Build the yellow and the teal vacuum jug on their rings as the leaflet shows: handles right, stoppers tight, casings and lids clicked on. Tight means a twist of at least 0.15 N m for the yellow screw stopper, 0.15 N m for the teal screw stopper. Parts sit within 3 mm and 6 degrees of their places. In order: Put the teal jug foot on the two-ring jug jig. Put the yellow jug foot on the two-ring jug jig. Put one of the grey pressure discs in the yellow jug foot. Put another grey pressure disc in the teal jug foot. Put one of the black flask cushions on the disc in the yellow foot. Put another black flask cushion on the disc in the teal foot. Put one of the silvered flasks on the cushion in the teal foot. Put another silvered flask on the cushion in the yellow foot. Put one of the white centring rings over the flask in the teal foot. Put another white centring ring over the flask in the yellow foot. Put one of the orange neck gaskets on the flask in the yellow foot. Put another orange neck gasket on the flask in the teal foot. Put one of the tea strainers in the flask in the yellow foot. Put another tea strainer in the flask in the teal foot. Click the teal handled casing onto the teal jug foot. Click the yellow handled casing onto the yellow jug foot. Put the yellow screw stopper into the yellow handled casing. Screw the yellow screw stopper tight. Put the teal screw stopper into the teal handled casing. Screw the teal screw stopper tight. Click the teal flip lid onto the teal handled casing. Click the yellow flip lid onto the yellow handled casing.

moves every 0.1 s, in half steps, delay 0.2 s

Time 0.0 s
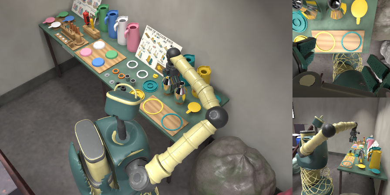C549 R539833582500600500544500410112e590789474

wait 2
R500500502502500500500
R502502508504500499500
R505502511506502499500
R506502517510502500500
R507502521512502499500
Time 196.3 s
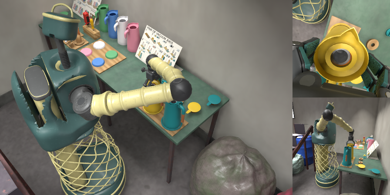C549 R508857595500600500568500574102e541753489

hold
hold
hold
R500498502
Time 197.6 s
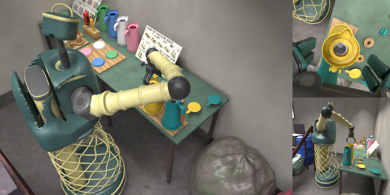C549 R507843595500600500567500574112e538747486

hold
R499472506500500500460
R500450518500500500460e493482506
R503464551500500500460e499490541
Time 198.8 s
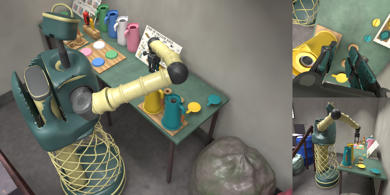C549 R510846626499600499567501575031e539750517

R507554590e491544588
R507554590e487546583
R508556592e483548582
R509560590e479552582
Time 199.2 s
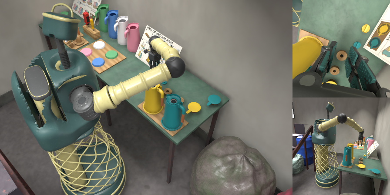C549 R512858647499600499566502575031e537759538

R509562586502498498500e476554579
R506572576e475560575
R506582566504498499500e479566562
R504590548e482564549
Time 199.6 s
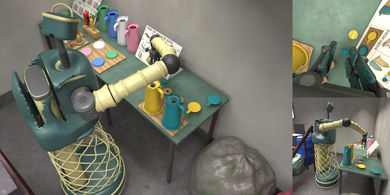C549 R514871667499600498565502576031e533771557

R503596532e484562538
R504582518502498498500e489554525
R502560508e494540511
R502532502
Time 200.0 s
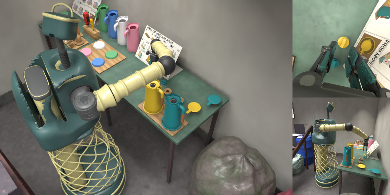C549 R515890678499600499565501576031e528785569

R500510498
hold
hold
hold
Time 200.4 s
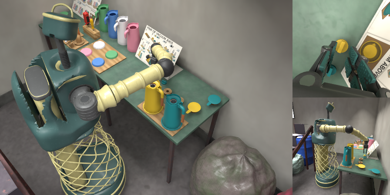C549 R515899679500600499564501577031e527791571

hold
R502500498
R502502498
hold
hold
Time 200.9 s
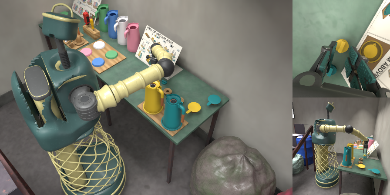C549 R515899679500600500564500577031e527791571

hold
R498512502500506500500
R497528505500512500500
R493538506500512500500
R495538505502510500500e496526509
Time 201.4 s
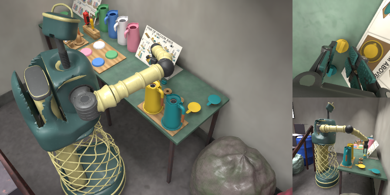C549 R515900679500600500565500576031e527791571

R498532502502508500500e497522505
R500526498e498518502
R500516498
hold
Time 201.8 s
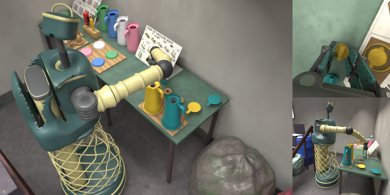C549 R514908680500600500571500570031e526796573

hold
hold
R500498500500500500468
hold
hold
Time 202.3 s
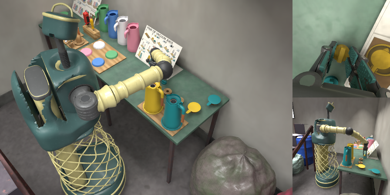C549 R514910680500600500571500570031e526798573

hold
hold
hold
R498486500500494500500
R498458500500486498500
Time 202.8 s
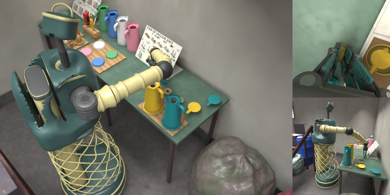C549 R514910680500600500571500570011e526798573

R499430494500474498500e511458483
R499410486498460500500e516452472
R499402476498452502500e520442461
R496400464498448500500e522438452
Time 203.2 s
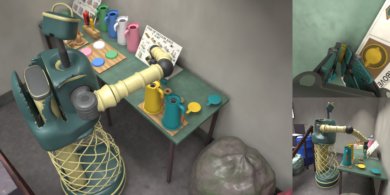C549 R514901679501600500563499578011e527792571

R496404454498446500500e523442448
R495412442498446500500e525444437
R495422431498448502500e527452429
R495432421498448502500e528456420
